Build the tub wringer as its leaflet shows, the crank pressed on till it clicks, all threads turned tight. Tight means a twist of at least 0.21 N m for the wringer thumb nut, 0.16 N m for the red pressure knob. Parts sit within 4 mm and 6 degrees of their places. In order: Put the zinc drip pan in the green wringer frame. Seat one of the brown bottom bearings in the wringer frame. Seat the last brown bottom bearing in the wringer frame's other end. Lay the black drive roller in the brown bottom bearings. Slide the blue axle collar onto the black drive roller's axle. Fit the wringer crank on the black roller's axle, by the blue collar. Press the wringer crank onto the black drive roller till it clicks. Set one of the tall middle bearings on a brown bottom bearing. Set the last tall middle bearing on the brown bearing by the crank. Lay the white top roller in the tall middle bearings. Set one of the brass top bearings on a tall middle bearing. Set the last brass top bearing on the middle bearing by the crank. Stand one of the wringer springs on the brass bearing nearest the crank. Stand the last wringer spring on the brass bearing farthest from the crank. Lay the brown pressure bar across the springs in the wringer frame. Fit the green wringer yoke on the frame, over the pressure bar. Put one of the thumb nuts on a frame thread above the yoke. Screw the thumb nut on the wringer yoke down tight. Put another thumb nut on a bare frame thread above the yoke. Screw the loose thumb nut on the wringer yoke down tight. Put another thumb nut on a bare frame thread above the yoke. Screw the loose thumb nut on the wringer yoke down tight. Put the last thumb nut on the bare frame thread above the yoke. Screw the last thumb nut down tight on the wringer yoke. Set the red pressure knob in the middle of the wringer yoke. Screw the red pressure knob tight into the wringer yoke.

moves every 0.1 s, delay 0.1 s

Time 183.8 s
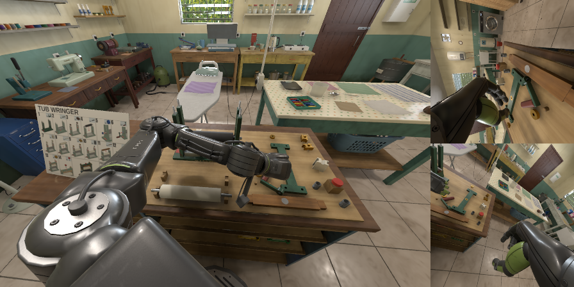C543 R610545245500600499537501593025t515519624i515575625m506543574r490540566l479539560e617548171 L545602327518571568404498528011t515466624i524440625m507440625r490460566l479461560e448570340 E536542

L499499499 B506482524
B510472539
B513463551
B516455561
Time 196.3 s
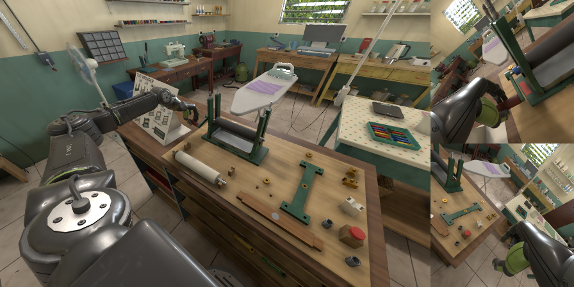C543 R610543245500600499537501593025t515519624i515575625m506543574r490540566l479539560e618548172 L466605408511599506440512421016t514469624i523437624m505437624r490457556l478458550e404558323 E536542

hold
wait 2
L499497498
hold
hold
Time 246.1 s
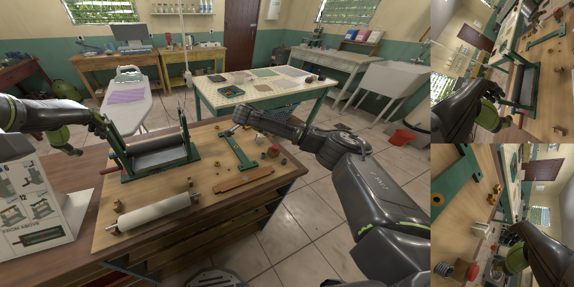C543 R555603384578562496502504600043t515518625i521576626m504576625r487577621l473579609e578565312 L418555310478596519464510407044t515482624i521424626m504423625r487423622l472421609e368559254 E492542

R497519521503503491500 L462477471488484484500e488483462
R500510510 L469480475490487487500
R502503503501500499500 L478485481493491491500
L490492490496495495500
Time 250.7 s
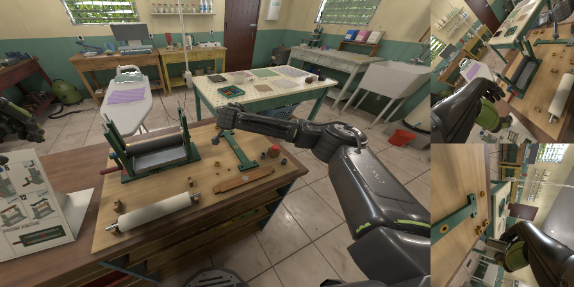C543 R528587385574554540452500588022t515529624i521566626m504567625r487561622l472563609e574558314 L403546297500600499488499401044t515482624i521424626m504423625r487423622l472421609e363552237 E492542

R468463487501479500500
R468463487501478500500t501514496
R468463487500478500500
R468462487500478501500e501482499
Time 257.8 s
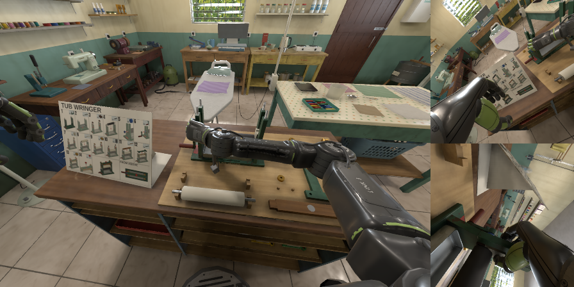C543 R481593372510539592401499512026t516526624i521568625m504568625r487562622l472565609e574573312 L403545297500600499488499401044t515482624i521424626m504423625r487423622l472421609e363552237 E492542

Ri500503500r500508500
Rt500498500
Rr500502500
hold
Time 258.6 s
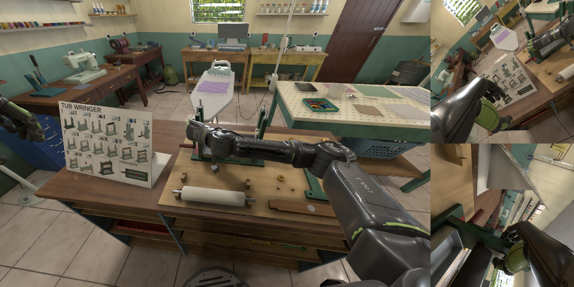C543 R481592372510539592401499512036t515521624i521572625m504573625r487573622l472575609e574573312 L403545297500600499488499401044t515482624i521424626m504423625r487423622l472421609e363552237 E492542

R497484468500499500500e500495501
R498484464499498499500t500495500i500505500m500505500r500505500l500505500e501491502
R503490462494492495500t500490500i500510500m500510500r500511500l501507500e509482501
R508498463488484490500l501506500
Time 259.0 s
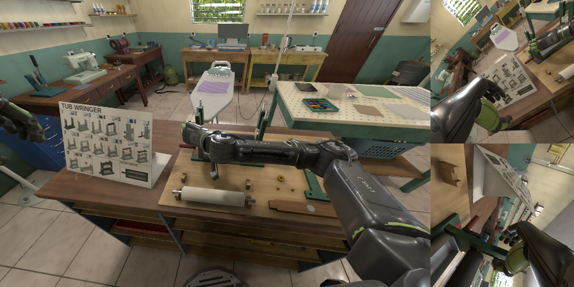C543 R479587360509539592401499510045t515517624i521577625m504577625r487577622l472579610e574571312 L403546297500600499488499401044t515482624i521424626m504423625r487423622l472421609e363552237 E492542

R513502466484479487500r500506500
R515506469482476486500l500502500
R515508471481475485500l500502500
R515508472481475485500l500503500
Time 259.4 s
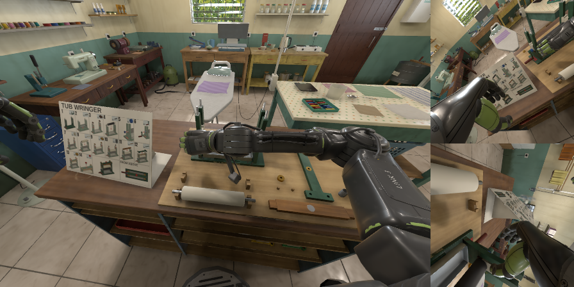C543 R483589345493557582403516480063t515508624i521586625m504586625r487587622l473586610e584558310 L403546297500600499488499401044t515482624i521424626m504423625r487423622l472421609e363552238 E492542

R514509473480475486500
R512512474480475486500
R511514476481475485500
R511516477481475485500
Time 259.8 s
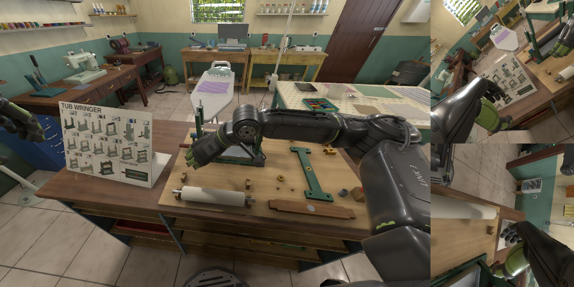C543 R488595332482580557423524441063t515507624i521586625m504586625r487587622l473589609e587550309 L402546297500600499488499401044t515482624i521424626m504423625r487423622l472421609e363552237 E492542

R510517476480475485500
R510519476480475485500
R509519477481475485500
R509519478482476486500
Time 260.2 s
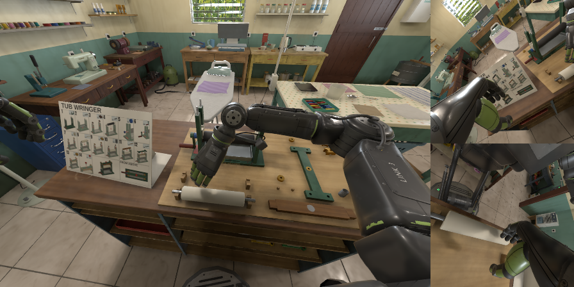C543 R492603321486596525455517412063t515507624i521586625m504586625r487587622l473589609e578553313 L402546297500600499488499401044t515482624i521424626m504423625r487423622l472421609e363552237 E492542

R507516481485480488500
R506512486489486491500
R504506492494492495500
hold
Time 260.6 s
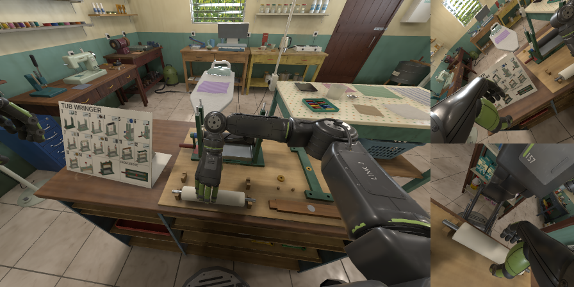C543 R496610312499600501485501401063t515507624i521586625m504586625r487587622l473589609e567558316 L403546297500600499488499401044t515482624i521424626m504423625r487423622l472421609e363552237 E492542

R501500499
hold
hold
hold
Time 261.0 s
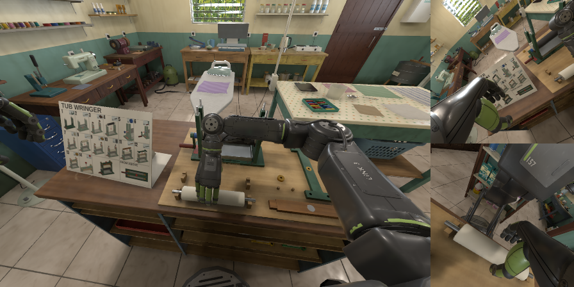C543 R496610311500600499488499401063t515507624i521586625m504586625r487587622l473589609e566558316 L403546297500600499488499401044t515482624i521424626m504423625r487423622l472421609e363552237 E492542

R501505499
R502512498
R502516498e498505500
R502517498
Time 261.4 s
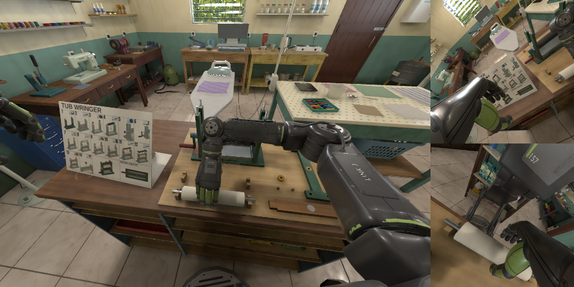C543 R496614311500600499487499401063t515507624i521586625m504586625r487587622l473589609e566560316 L403546297500600499488499401044t515482624i521424626m504423625r487423622l472421609e363552237 E492542

R501515499
R502514499
R501507499
R501502499
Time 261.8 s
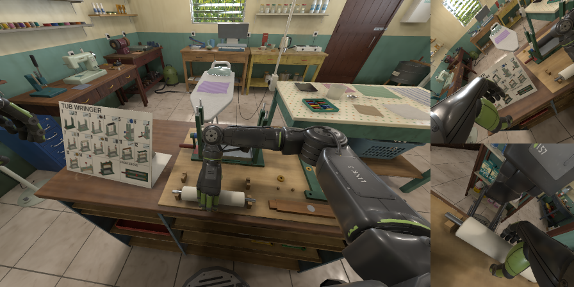C543 R496621311501600499487499401063t515507624i521586625m504586625r487587622l473589609e566563316 L403546297500600499488499401044t515482624i521424626m504423625r487423622l472421609e363552237 E492542

hold
Rt500506500i500494500m500494500r500494500l500496500
Rt500512500i500487500m500488500r500488500l500490500
Rt500512500i500488500m500488500r500488500l500490500
Rt500511500i500489500m500489500r500489500l499490499
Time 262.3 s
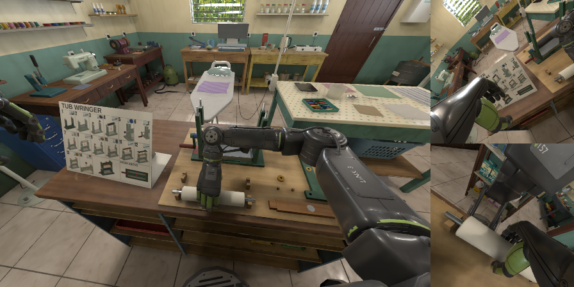C543 R496621311500600499487499401047t515515624i521577625m504578625r487579622l473581610e566563316 L403546297500600499488499401044t515482624i521424626m504423625r487423622l472421609e363552237 E492542

Rt500498500i500495500m500495500r500495500l500497500
Rt500505499i500497499m500499499r500498499l500495500
Rt501521495i500491498m500496498r500496499
Rt503536490i499484496m500493498r501496499
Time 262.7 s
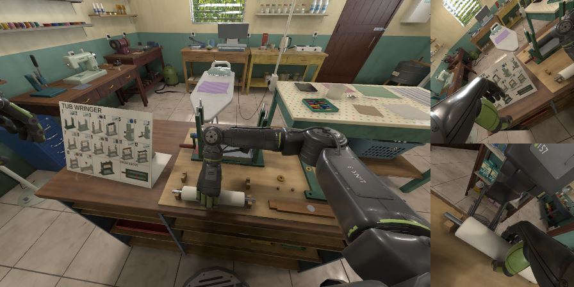C543 R496621311500600499488499401042t515516624i521573625m504573625r487574622l473574609e566563316 L403546297500600499488499401044t515482624i521424626m504423625r487423622l472421609e363552237 E492542

Rt503537488i499482495m500491497r501495499
Rt503538487i499480494m500489497
Ri500479495m501488497
Rt503536488i500480495m501489497
Rt503534489i500481495
Rt502531491i499483496m500491498
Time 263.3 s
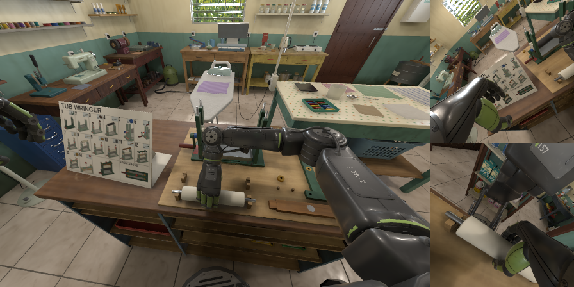C543 R496621311500600499488499401039t515519624i521572625m504573625r487574622l473574609e565563316 L403546297500600499488499401044t515482624i521424626m504423625r487423622l472421609e363552237 E492542

Rt502528492i499485496m500492498r500496499
Rt502526493i499486497
R501497499t501524494i500487497m500493498r500497499
Rt501523494
Ri500488497l500499500
Rt501523495
Rt501525494i499487497
Rt502526494i499486497
Rt502527493m500492498
Rt502528493
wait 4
Rt501527494r500497500
hold
hold
R501486499500501500500t501526494m501493498
R502474501500503500500
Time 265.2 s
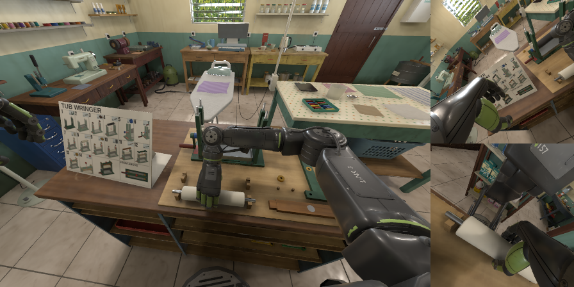C543 R496621310501600499488499401039t515518625i521572625m504573625r487574622l472574609e565563316 L403546297500600499488499401044t515482624i521424626m504423625r487423622l472421609e363552237 E492542

R506466508500513500500
R511462514500524501500t501524494i500487497e526482495
R514459520500531502500e535479491
R514460521500534503500e535482488
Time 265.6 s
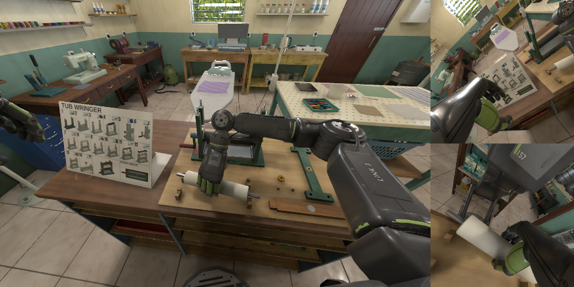C543 R499607315500600499464499407039t516519625i521572625m504573626r487574622l473574609e572557315 L403546297500600499488499401044t515482624i521424626m504423625r487423622l472421609e363552237 E492542

R514461521500534503500t500524494r500496499e532483487
R514461521500534502500t500525494e530483486
R513461521500534502500i500486497e529483484
R513461521500534503500e526484484
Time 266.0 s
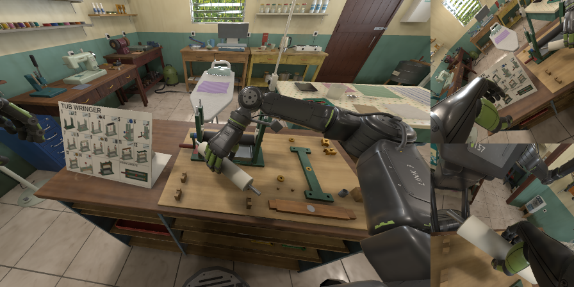C543 R504591325497600500423497437039t516519625i521572625m504573626r487574622l473574609e586550309 L402546297500600499488499401044t515482624i521424626m504423625r487423622l472421609e363552237 E492542

R514461521500535503500e524483483
R514460521500534502500e521481483
R514460521499534502500e517481484
R513460521500534502500e514480485
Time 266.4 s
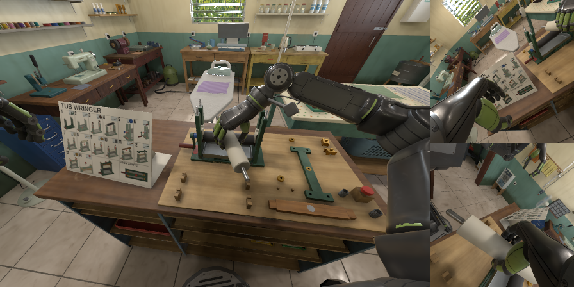C543 R510575335494600502402495483039t516519625i521572626m504573626r487574622l473574609e596542302 L403546297500600499488499401044t515482624i521424626m504423625r487423622l472421609e363552237 E492542

R512462520500534502500e511480486
R511464521500534502500e507479488
R509469521500535502500e502479491
R506474521499535501500e497479495
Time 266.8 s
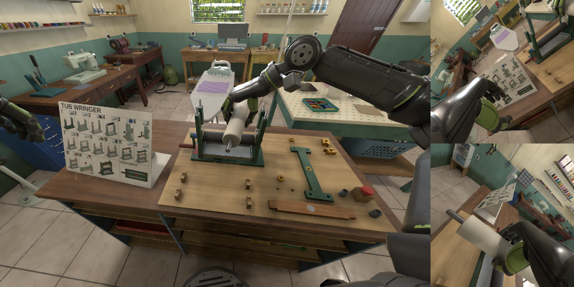C543 R514561345493600505406492534039t516519625i521572626m504573626r487574622l473574609e601534296 L402546297500600499488499401044t515482624i521424626m504423625r487423622l472421609e363552237 E492542

R501482521498534500500e490479500
R497489522498534499500t499524494i499487497l501499500e484479504
R494494522498534499500e479479507
R493496522498534499500e474479510
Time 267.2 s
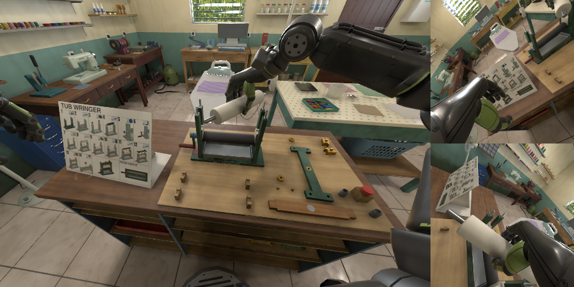C543 R515555355496600505435494576039t516519625i521572626m504573626r487574622l473573609e598525295 L402545297500600499488499401044t515482624i521424626m504423625r487423622l472421609e363552237 E492542

R493497522498535499500e468478511
R493498522498535498500e464481512
R494498522497534498500e459483513
R494499521497532499500e459486512
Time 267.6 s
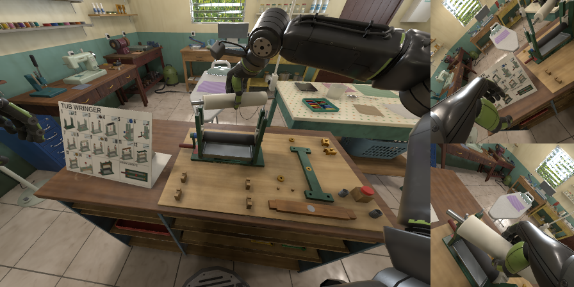C543 R512555364499600502481498598039t516519625i521572625m504573626r487574622l473573609e585517299 L403546297500600499488499401044t515482624i521424626m504423625r487423622l472421609e363552237 E492542

R496504515499524499500e468493509
R498508509499515499500e479499507
R501505503500507499500
hold
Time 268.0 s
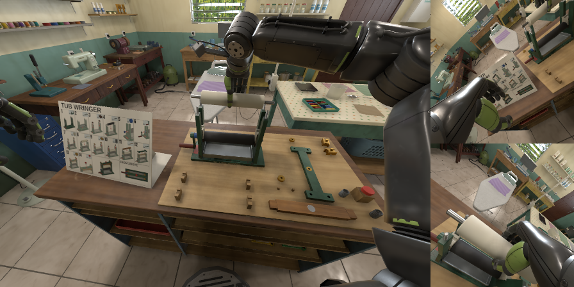C543 R510558371501600499512501599039t516519625i521572625m504573626r487574622l473573609e573514303 L403546297500600499488499401044t515482624i521424626m504423625r487423622l472421609e363552237 E492542

Rt499525494i500486497r501496499l499500500
R501497498
hold
hold
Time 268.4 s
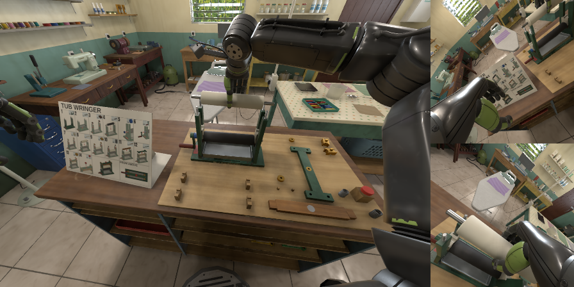C543 R510558371501600500513500599039t516519625i521572626m504573626r487574622l472574609e572513304 L403546297500600499488499401044t515482624i521424626m504423625r487423622l472421609e363552237 E492542

R501498499
R501498498
hold
hold
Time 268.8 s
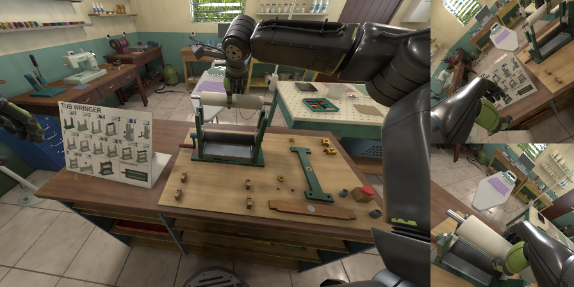C543 R510559371501600500512500599039t516519625i521572626m504573626r487574622l472574609e572514304 L403546297500600499488499401044t515482624i521424626m504423625r487423622l472421609e363552237 E492542

hold
R502506499499500499500
R502516500499499498500
R502524500
R502527499t499524494i500487497r501497499l501499500
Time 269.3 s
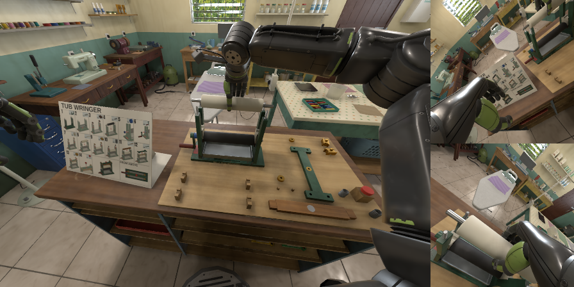C543 R510562371503600499512501599039t516519625i521572626m504573626r487574622l472574609e572515305 L403546297500600499488499401044t515482624i521424626m504423625r487423622l472421609e363552237 E492542

R502530498e501511505
R501530498e500510505
R501527498e499511506
R501522498e499510505
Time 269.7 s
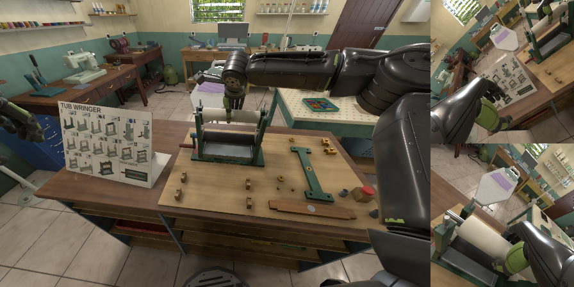C543 R510576371503600499512500599039t515519625i521572626m504573626r488575622l473574609e573520307 L403546297500600499488499401044t515482624i521424626m504423625r487423622l472421609e363552237 E492542

R502511499e499506503
Re499502501
R501496499
hold
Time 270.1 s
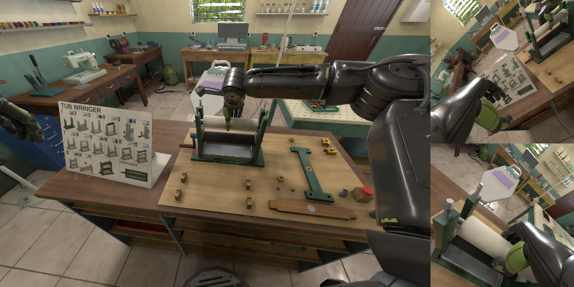C543 R510583371503600499512500599039t515519625i521572626m504573626r488575622l473574609e573523308 L403546297500600499488499401044t515482624i521424626m504423625r487423622l472421609e363552237 E492542

hold
hold
R502496499
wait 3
R501502498500501499500
R501507498
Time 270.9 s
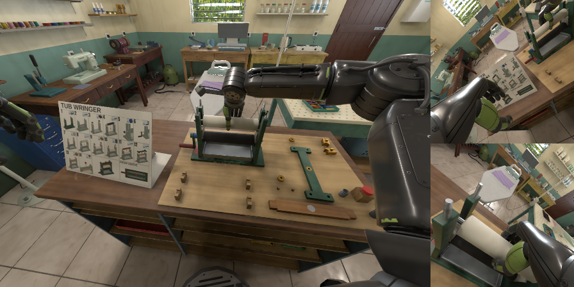C543 R511583371503600499512500599039t515519625i521572626m504573626r488575622l473574609e573523308 L403545297500600499488499401044t515482624i521424626m504423625r487423622l472421609e363552237 E492542

R501510498r500497500l499500500
R501509499
R502509499
R502508499
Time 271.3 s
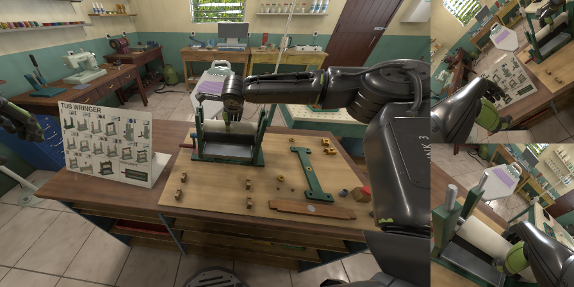C543 R511588371504600499512500599039t515519625i521572626m504573626r488575622l473574609e573525309 L403545297500600499488499401044t515482624i521424626m504423625r487423622l472421609e363552237 E492542

R501504499
hold
hold
hold
R501499498t500512498i500493499m500496499r500498500
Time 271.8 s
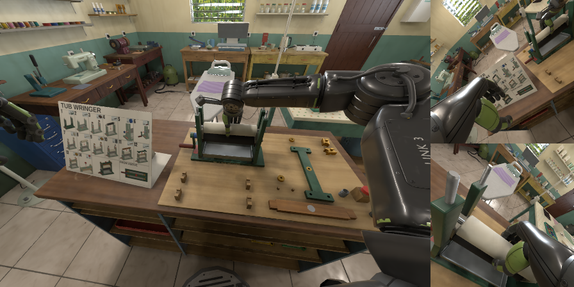C543 R511591371504600499512500599039t515519625i521572626m504573626r488575622l473574609e573526309 L403545297500600499488499401044t515482624i521424626m504423625r487423622l472421609e363552237 E492542

Rt501500500i500499500m500499500r500499500
Rt500498500i500502500m500502500r500502500l500502500
Rt500496500i500504500m500504500r500505500l500504500
Rt499492500i500510500m500509500r500508500l500507500
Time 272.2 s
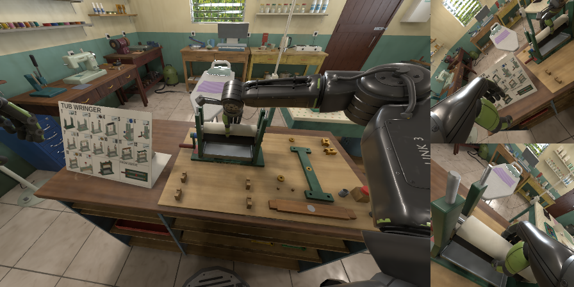C543 R511591371504600499512500599043t516516625i521574626m504575626r488576622l473575609e573526310 L403545297500600499488499401044t515482624i521424626m504423625r487423622l472421609e363552237 E492542

R502499499m500508499r500507499l500507500
Rt500497500i500505500r500503499l500506500
Rm500501500
hold
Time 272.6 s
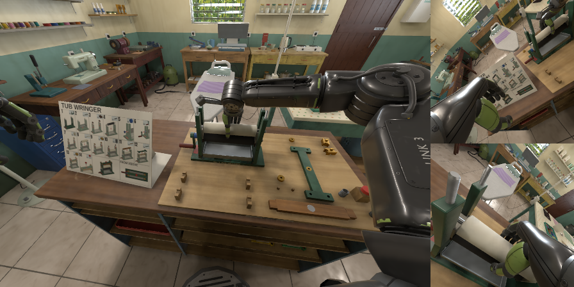C543 R511590371504600499512500599058t515510625i522583626m504583625r488583621l473584610e573526310 L403546297500600499488499401044t515482624i521424626m504423625r487423622l472421609e363552237 E492542

R501499499m500499500
Rt500501500
hold
hold
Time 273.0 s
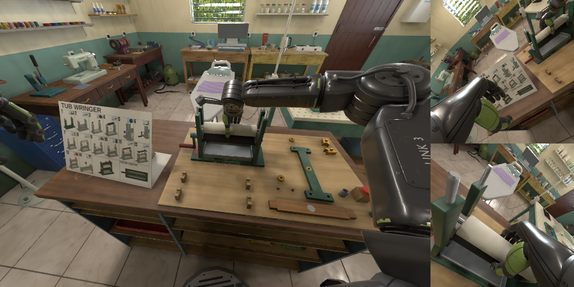C543 R511590371504600499512500599057t515511625i522583626m504582625r488583621l473585609e573526310 L403545297500600499488499401044t515482624i521424626m504423625r487423622l472421609e363552237 E492542

R501488499t500496500i499503500m500504500r500504500l500504500e499493498
R502477499t500504499i499496499m500495500r500495500l500496500e499488496
R504467499i500496499m500495500r500495500l500496500e501485494
R507461498t500505500l500497499
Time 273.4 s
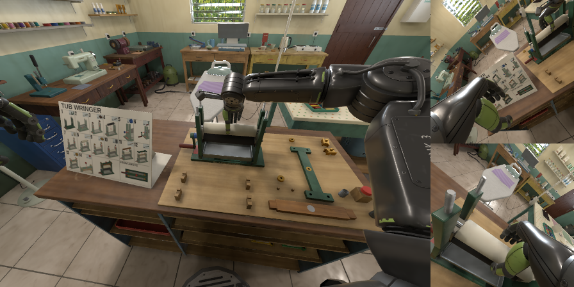C543 R511585371504600499512500599054t515512624i521582625m504581625r488582621l473583610e573524309 L403546297500600499488499401044t515482624i521424626m504423625r487423622l472421609e363552237 E492542

R512455497500501500500t500501500m499500500r500497500l500497499
R518453496500501499500t500507500i500496500m500498500
R524453496500501499500t500503500e511483486
R530457495500501499500t500508499i500496500m500497499e514485485
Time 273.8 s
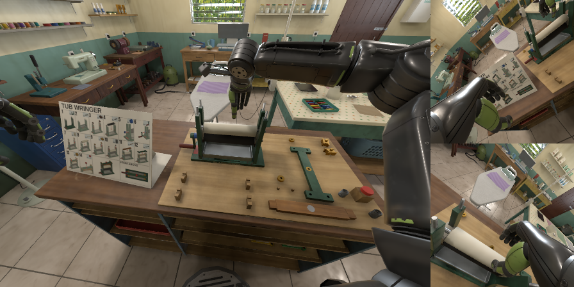C543 R516566370504600499513500599045t515518624i521578625m504578625r488577621l473579609e576518305 L403546297500600499488499401044t515482624i521424626m504423625r487423622l472421609e363552237 E492542

R538466493500502498500t500499500i500501500m500500501e522491483
R545477491i500500501m500500501e528497483
R549489490499501499500e533503482
R551498491499501499500m500500499e534508481
